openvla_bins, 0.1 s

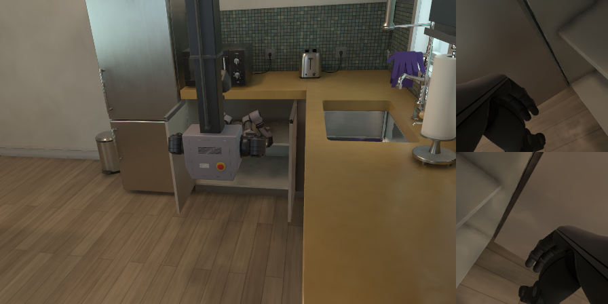R 268 -55 2537, -15 88 45, 93 28 -23, 28, tips 15 25 124, 22 68 125, 5 69 125, -13 69 121, -33 70 109. L -109 -68 2619, 27 90 35, 96 -21 -19, 28, tips 15 -25 124, 22 -68 125, 5 -68 125, -13 -69 122, -33 -70 109. Base. Camera 1528, -6 -91 -41

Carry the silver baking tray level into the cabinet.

128 128 128 128 128 128 75 128 128 128 128 128 128 128 128 128 128 128 128 128 128 128 128 128 128 128 128 128 75 128 128 128 128 128 128 128 128 128 128 128 128 128 128 128 128 128 128
